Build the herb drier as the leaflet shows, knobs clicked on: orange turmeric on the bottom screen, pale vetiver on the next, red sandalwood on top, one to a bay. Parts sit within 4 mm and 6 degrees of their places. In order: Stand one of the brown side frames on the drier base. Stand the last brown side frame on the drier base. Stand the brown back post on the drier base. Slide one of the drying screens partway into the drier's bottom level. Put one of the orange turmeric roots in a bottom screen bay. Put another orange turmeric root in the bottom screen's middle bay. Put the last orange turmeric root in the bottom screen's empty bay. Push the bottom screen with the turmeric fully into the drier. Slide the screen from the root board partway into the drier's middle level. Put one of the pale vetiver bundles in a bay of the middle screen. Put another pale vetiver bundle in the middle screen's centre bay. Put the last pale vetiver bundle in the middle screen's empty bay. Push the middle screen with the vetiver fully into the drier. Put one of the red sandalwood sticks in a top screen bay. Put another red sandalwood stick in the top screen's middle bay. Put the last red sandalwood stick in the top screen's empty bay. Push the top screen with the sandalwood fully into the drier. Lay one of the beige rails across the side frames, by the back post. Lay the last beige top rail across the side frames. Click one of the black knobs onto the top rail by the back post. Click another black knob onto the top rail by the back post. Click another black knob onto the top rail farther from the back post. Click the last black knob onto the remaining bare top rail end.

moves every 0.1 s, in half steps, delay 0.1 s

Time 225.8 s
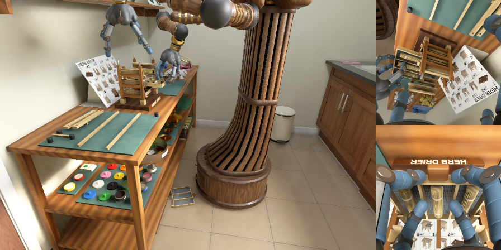C526 R467581582463593507422473444062t500459679i541500679m500540679r459500679e463501675 L432529515494597525446518418180t500600679i646500657m500401679r355500658e528493461

R461496511
R460498511
R458498512
R458498512
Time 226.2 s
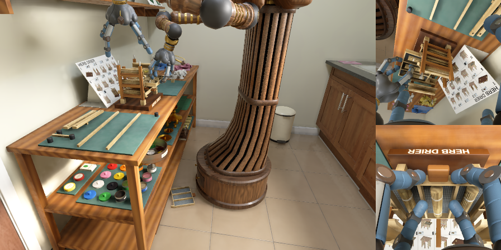C526 R458581584464593508421474444062t500459679i541500679m500541679r459500679e462500679 L432529515494597525446518418180t500600679i646500657m500401679r355500658e529493461

R460498511e500496515
R459498509e499492513
R463498508
R467498509
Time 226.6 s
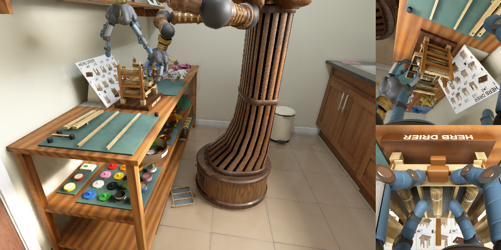C526 R448581586463593508422474444062t500459679i541500679m500541679r459500679e462499683 L432529515494597525446518418180t500600679i646500657m500401679r355500658e529493461

R474496509
R483500507
R493500504
hold
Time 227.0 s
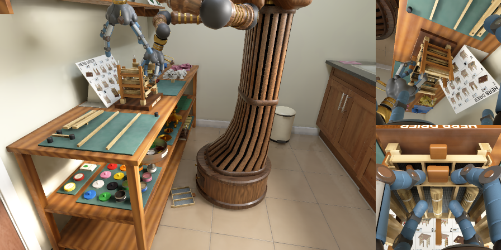C526 R443581587464593508421474444062t500459679i541500679m500541679r459500679e462499685 L432529515494597525446518418180t500600679i646500657m500401679r355500658e528493461

hold
hold
R501498502
hold
hold
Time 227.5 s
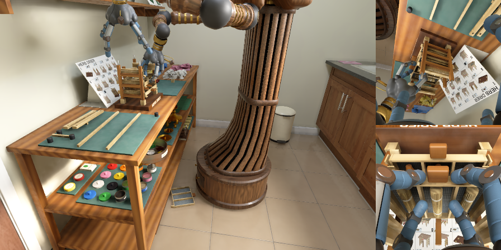C526 R443581587463593508422474444062t500459679i540500679m500541679r459500679e462499685 L432529515494597525446518418180t500600679i646500657m500401679r355500658e528493461

R504498501
R516496500
R532494497
R554492491e500498484
R574492490499500496500e501498473
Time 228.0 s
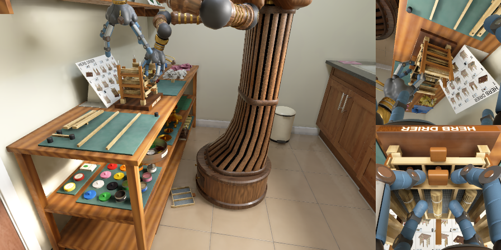C526 R446580587463593507422473444062t500459679i540500679m500541679r459500679e462500684 L432529515494597525446518418180t500600679i646500657m500401679r355500658e528493461

R590492494499502488500e500510485
R596494502497500480500e501522502
R593496514494500472500e501524518
R587500522493500467500
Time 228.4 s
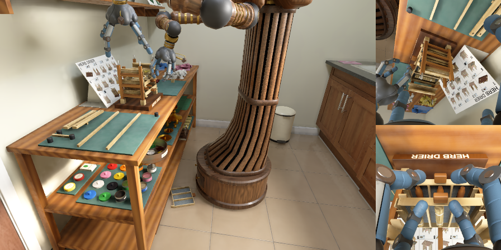C526 R464579585470595506420479444062t500459679i540500679m500541679r459500679e462501682 L432529515494597525446518418180t500600679i646500657m500401679r355500658e529493461

R579500522495500466500
R567498519496500470500
R549500513496502478500
R534500509498502484500e503520518
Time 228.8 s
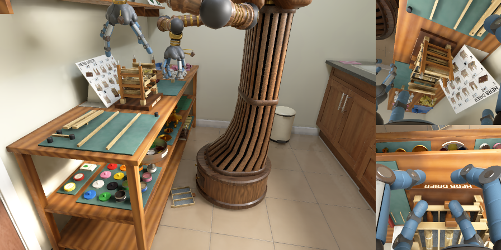C526 R482579589493600502417495445062t500459679i540500679m500541679r459500679e463508689 L432529516494597525446518418180t500600679i646500657m500401679r355500658e528493461

R519500507499500490500e502504506
Re501500502
hold
hold
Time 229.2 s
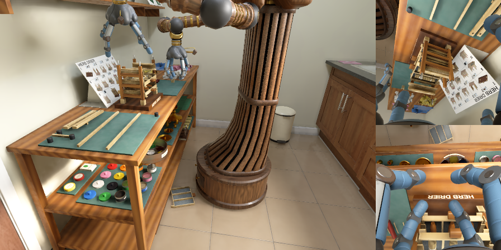C526 R487579590500600500416500445062t500459679i540500679m500541679r459500679e463510691 L432529515494597525446518418180t500600679i646500657m500401679r355500658e529493461

hold
hold
B498505500
B495512500
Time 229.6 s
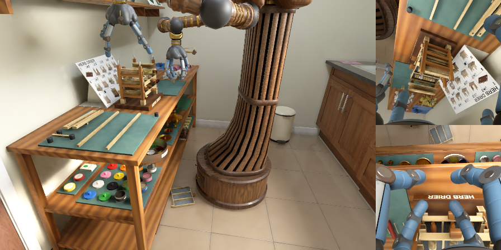C526 R487579590500600500416501445062t500459679i540500679m500541679r459500679e464510691 L432529515494597525446518418180t500600679i646500657m500401679r355500658e529493461

B491521500
B488530500
B485537499
B483543499
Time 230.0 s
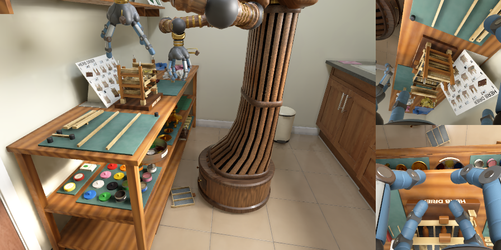C526 R492579580500600500416500445062t500459679i540500679m500541679r459500679e467510682 L436528505494597525446518418180t500600679i646500657m500401679r355500658e533493453

B481548500
B479551500
B478553499
B478554499
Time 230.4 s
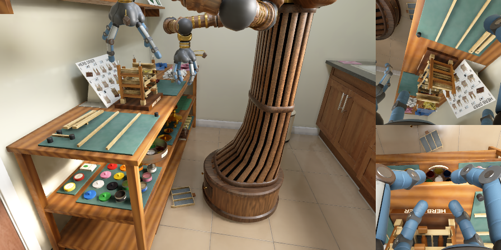C526 R502579555500600500416501446062t500459679i540500679m500541679r459500679e479510657 L447529481494597525446518418180t500600679i646500657m500401679r355500658e544493427

B479553500
B479551500
B481547500
B483542500
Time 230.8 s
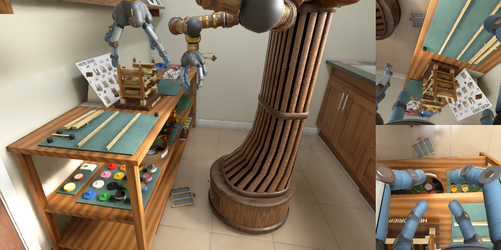C526 R511579536500600501416501446062t500459679i540500679m500541679r459500679e487510640 L456529461494597525446518418180t500600679i646500657m500401679r355500658e551493410

B486536500
B489529499
B492520500
B495511500
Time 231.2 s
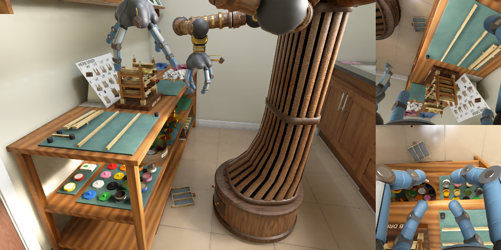C526 R517579521500600501416501446062t500459679i540500679m500541679r459500679e494510624 L462529447494597525446518418180t500600679i646500657m500401679r355500658e558493394

hold
hold
hold
hold
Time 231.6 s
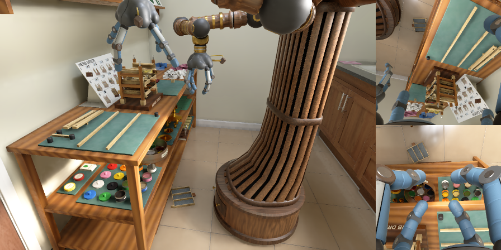C526 R518579520500600500416500446062t500459679i540500679m500541679r459500679e495510622 L462528446494597525446518418180t500600679i646500657m500401679r355500658e559493391

hold
hold
hold
hold
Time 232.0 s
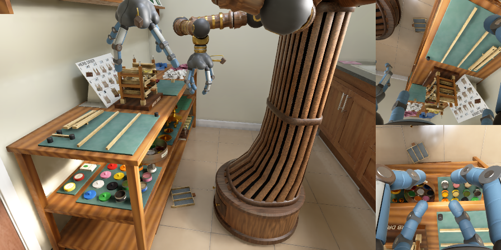C526 R518579519500600500416501446062t500459679i540500679m500541679r459500679e495510621 L463529445494597525446518418180t500600679i646500657m500401679r355500658e559493391

hold
R502502501 L502500501
R502508501e499512498 L502508501e494512502
R502516501e499520498 L502516501e494520502
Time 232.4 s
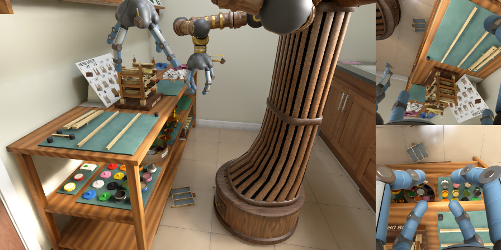C526 R518580520500600500416500446062t500459679i540500679m500541679r459500679e495510621 L463529446494597525446518418180t500600679i646500657m500401679r355500658e559493391

R502522501e499526498 L502522501e495528504
R501528502e499532498 L503528503e492532502
R501538504e500540500 L503536503e495542504
R502544501e500546500 L502542501e495548504
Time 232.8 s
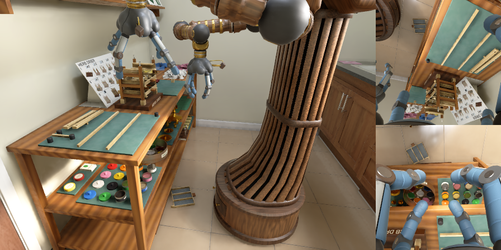C526 R518586520500600500416501446062t500459679i540500679m500541679r459500679e495515621 L463535445494597525446518418180t500600679i646500657m500401679r355500658e559499391

R502550501e501552498 L502548501e494552502
R502552501e502550499 L503550503e496550501
R503542503e502542499 L503542503e496542501
R503530503e500534500 L502530501e495534504
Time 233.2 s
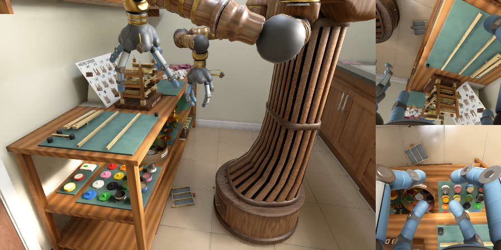C526 R518597520501600500416501446062t500459679i540500679m500541679r459500679e495526621 L463547446494597525446518418180t500600679i646500657m500401679r355500658e559509391

R501530502e499534498 L502528501e495536504
R501536502e499540498 L503534503e495540504
R502540501e499544498 L501540504e495544504
R502542501e499546498 L501542502e495546504
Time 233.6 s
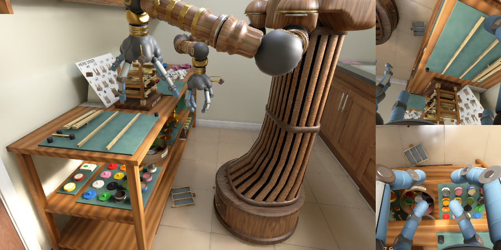C526 R518605520500600500416500446062t500459679i540500679m500541679r459500679e495534621 L463554445494597525446518418180t500600679i646500657m500401679r355500658e559517391

R502544501e499548498 L502544501e495548504
R502546501e499548498 L503544503e494548502
R502542501e499546498 L503540503e495546504
R501540502e500546500 L502538501e495544504
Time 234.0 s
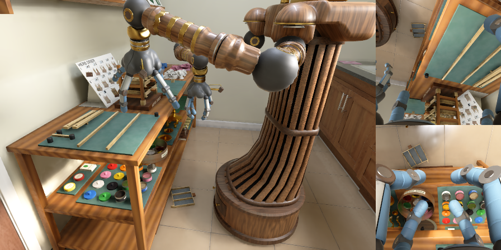C526 R518617520500600500416501446062t500459679i540500679m500541679r459500679e495546621 L463566446494597525446518418180t500600679i646500657m500401679r355500658e559530391

R501542502e500546500 L502540501e495546504
R502544501e500546500 L502544501e495548504
R502544501e499546498 L501544504e494548502
R502544501e500546500 L503542503e495546504
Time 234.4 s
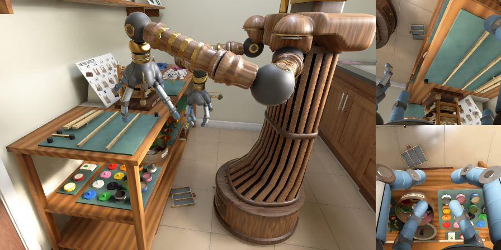C526 R518626520500600500416501446062t500459679i540500679m500541679r459500679e495556621 L463576445494597525446518418180t500600679i646500657m500401679r355500658e559539391

R501542504e500546500 L502542501e496546501
R501542504e500546500 L502540501e496546501
R502542501e499546498 L502540501e495546504
R502544501e499546498 L501542502e495546504
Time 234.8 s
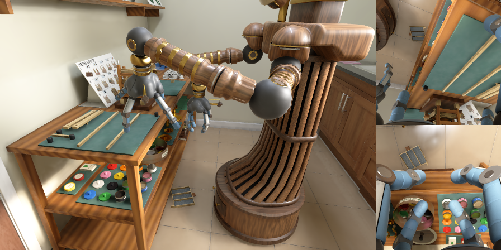C526 R518635520500600500416501446062t500459679i540500679m500541679r459500679e495564621 L463584445494597525446518418180t500600679i646500657m500401679r355500658e559547391

R502544501e499548498 L501544502e495548504
R501542502e499548498 L503544503e494548502
R501540502e499546498 L503540503e496546501
R502542501e499546498 L502540501e496546501
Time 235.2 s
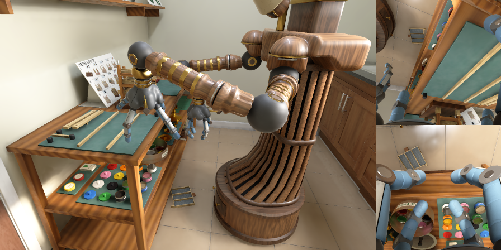C526 R518645520500600500416501446062t500459679i540500679m500541679r459500679e495574621 L463594446494597525446518418180t500600679i646500657m500401679r355500658e559557391

R502544501e499546498 L502542501e494546502
R502544501e499546498 L502542501e494548502
R501540502e499544498 L501538502e495544504
R501534502e499542498 L501534502e495540504
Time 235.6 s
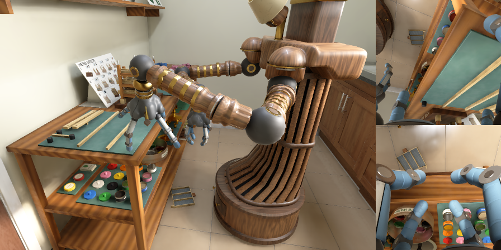C526 R518655520500600500416501446062t500459679i540500679m500541679r459500679e495583621 L463604445494597525446518418180t500600679i646500657m500401679r355500658e559567391

R501526502e499534498 L502526501e495534504
R502520501e499524498 L503518503e496526499
R502512501e500512500 L503510503
Re501510498
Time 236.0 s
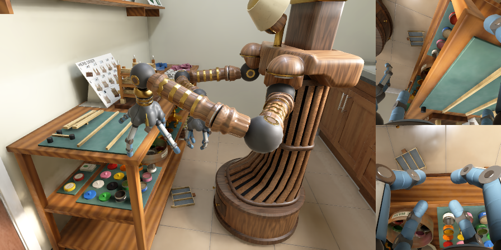C526 R518660520500600500416501446062t500459679i540500679m500541679r459500679e495590621 L463609446494597525446518418180t500600679i646500657m500401679r355500658e559574391

hold
hold
hold
hold
R504504515500498500500t500497500i504500500m500503500r497500500
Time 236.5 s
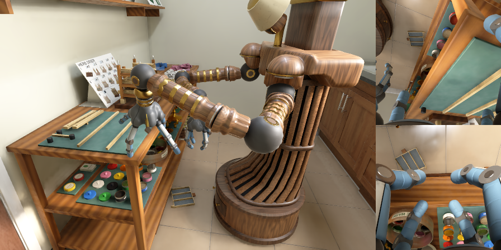C526 R518660520500600500416501446062t500459679i540500679m500541679r459500679e495591621 L463610446494597525446518418180t500600679i646500657m500401679r355500658e559574391

R510508535t500491500i509500500m500509500r491500500
R516514558500496500500t500486500i514500500m500514500r486500500e507510556
R521520577500492500500t500483500i517500500m500518500r483500500e512508573
R525524591500490500500t500483500i519500500m500519500r482500500e518512588
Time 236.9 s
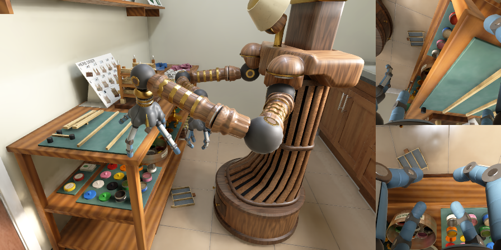C526 R521663529500600500418500443083t500448679i550500679m500550679r449500679e497593633 L463610446494597525446518418180t500600679i646500657m500401679r355500658e559574391

R527526598500492500500t500485500i516500500m500516500r484500500e526516594
R528528602500492500500t500491500e533512597
R528530602500490500500e539508597
R525536599500490500500e546512597
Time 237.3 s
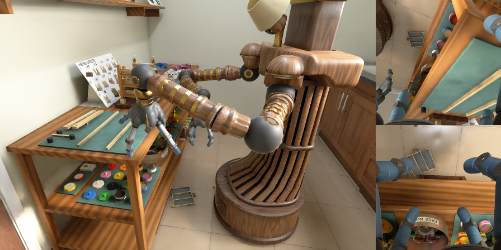C526 R526668548500600500421500439115t500432679i567500679m500567679r433500679e502595649 L463610446494597525446518418180t500600679i646500657m500401679r355500658e559574391

R522544594502490499500e547510595
R518556588502492499500
R512568580502492499500
R506580567500492500500
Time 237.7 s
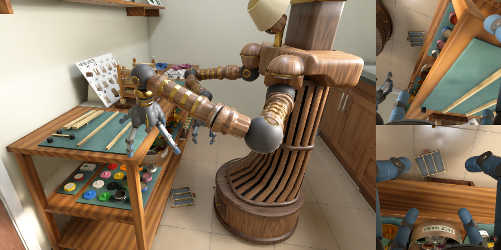C526 R531681571500600500427499432118t500431679i568500679m500569679r431500679e516599675 L463610446494597525446518418180t500600679i646500657m500401679r355500658e559574391

R501588556500492500500
R495596541502492499500e531530529
R491600527502494499500e520534511
R487602520500494500500e517540502
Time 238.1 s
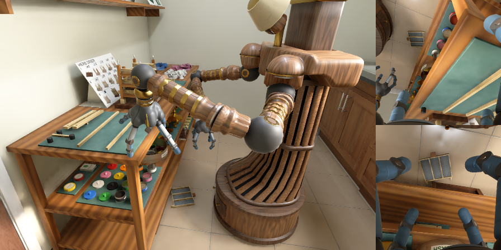C526 R531698581500600500431500428118t500431679i568500679m500569679r431500679e523605682 L463610446494597525446518418180t500600679i646500657m500401679r355500658e559574391

R485602514e513542496
R484604511501496502500
R484604509501494502500
R486602508498494501500
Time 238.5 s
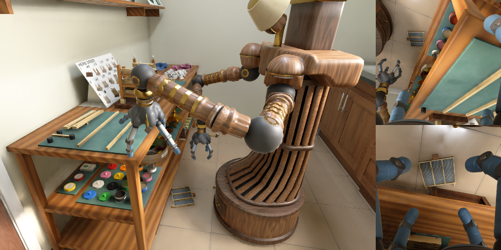C526 R527722584500600500433500425118t500431679i569500679m500569679r431500679e526614681 L463610446494597525446518418180t500600679i646500657m500401679r355500658e559574391

R485602506498496501500e506546478
R484604502501496502500
R484604500501496502500
R485602498498496501500
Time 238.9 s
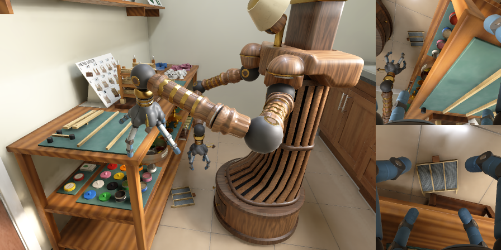C526 R523745585501600500437501423118t500431679i569500679m500569679r431500679e528625676 L463610446494597525446518418180t500600679i646500657m500401679r355500658e559574391

R485602498498496501500e509552464
R482602497499496502500e507552457
R484604496499496502500e508554454
R484604496499496502500e509554452
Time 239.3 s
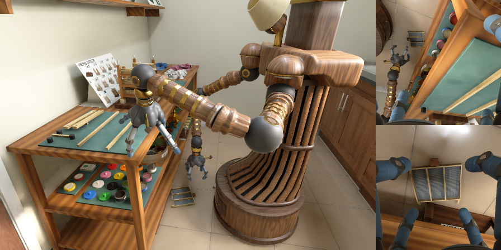C526 R520769584501600500439501421118t500431679i569500679m500569679r431500679e529637668 L463610446494597525446518418180t500600679i646500657m500401679r355500658e559574391

R484602496499494502500e529566457
R489594499499494502500e544570463
R492584500499494502500e547568466
R494564500501494502500e545556475
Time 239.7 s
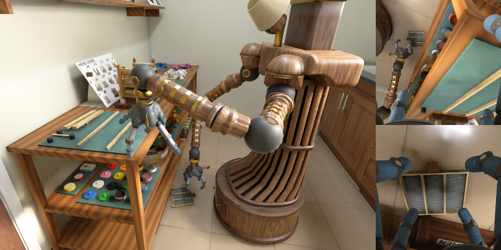C526 R516792584501600500443500418118t500431679i569500679m500569679r431500679e535650658 L463610446494597525446518418180t500600679i646500657m500401679r355500658e559574391

R498542499e532538481
R498518501
hold
R500498500
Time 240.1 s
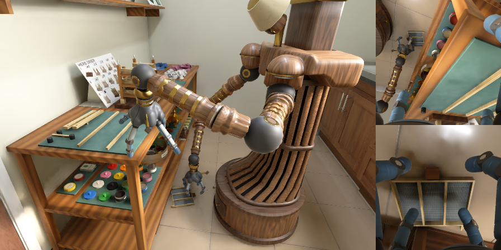C526 R516802584500600500445500416118t500431679i569500679m500569679r431500679e541659653 L463610446494597525446518418180t500600679i646500657m500401679r355500658e559574391

hold
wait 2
R499500498
hold
hold
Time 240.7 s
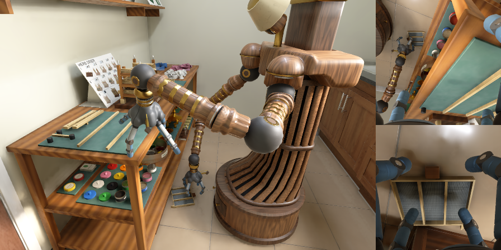C526 R515802584500600500445500417118t500431679i569500679m500569679r431500679e541659653 L463610446494597525446518418180t500600679i646500657m500401679r355500658e559574391

R500498500
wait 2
R492510502t500502500i497500500m500497500r503500500
R481522507t500510499i486500498m500486498r514500498
R472532510498498501500t500503500i496500500m500496500r504500500
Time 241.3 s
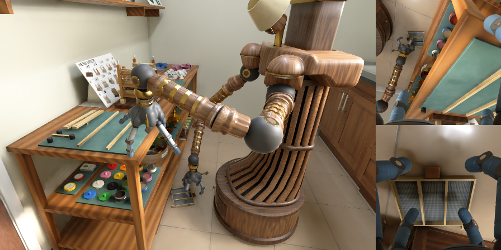C526 R514804584500600500445500417116t500432679i567500679m500568679r432500679e541659652 L463610446494597525446518418180t500600679i646500657m500401679r355500658e559574391

R465538510i501500500m500501500r499500500
R462532504t500496501m500506501
R459522501t500498500
R459512495
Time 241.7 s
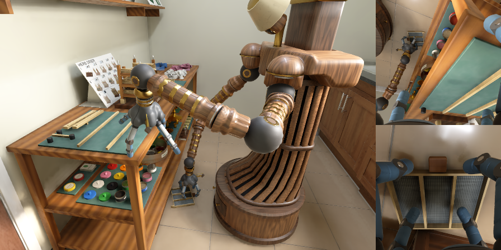C526 R506811585500600500446500416112t500434679i565500679m500565679r435500678e540662646 L463610446494597525446518418180t500600679i646500657m500401679r355500658e559574391

R460508492
R467508493
R473512493
R482516495
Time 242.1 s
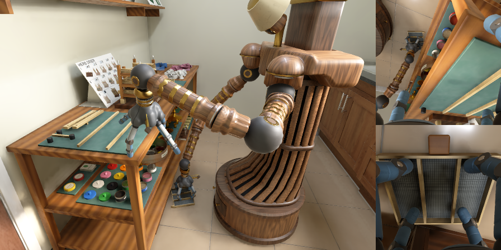C526 R498814584500600500446500416113t500434679i566500679m500566679r434500678e539663638 L463610446494597525446518418180t500600679i646500657m500401679r355500658e559574391

R489516497
R487512497
R484506496
hold
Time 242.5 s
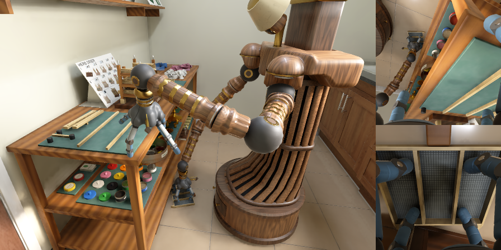C526 R494817583500600500446500416113t500434679i566500679m500566679r434500678e539665630 L463610446494597525446518418180t500600679i646500657m500401679r355500658e559574391

R498498501
hold
hold
R498504499
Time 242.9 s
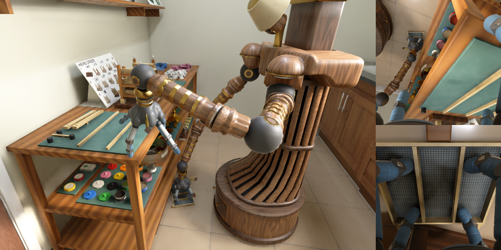C526 R494817583500600500446499416113t500434679i566500679m500566679r434500678e539665630 L463610446494597525446518418180t500600679i646500657m500401679r355500658e559574391

R496506499502500499500
R498504501
hold
hold
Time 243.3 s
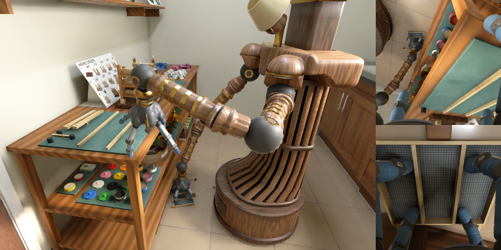C526 R493818583500600500446500416112t500434679i566500679m500565679r434500678e539666628 L463610446494597525446518418180t500600679i646500657m500401679r355500658e559574391

Rt500503500i497500500m500498500r503500500
Rt500505500i495500500m500495500r505500500
hold
Rt500505500i495500500m500495500r505500500
Rt500505500i495500500m500495500r504500500
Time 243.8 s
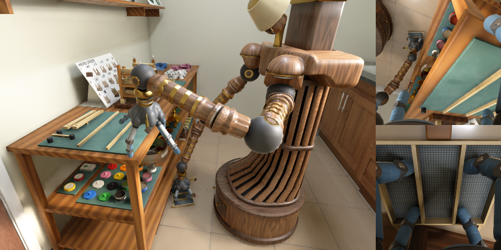C526 R493818583500600500446500416104t500439679i562500679m500562678r438500678e539666628 L463610446494597525446518418180t500600679i646500657m500401679r355500658e559574391

Rt500501500i499500500m499500500r500500501
Rt500504499i493500499m499493499r506500499
Rt500509498i486500498m499486498r513500498
Rt500513497i481499496m499481496r519500496
Rr517501496
Ri485497497r514503497
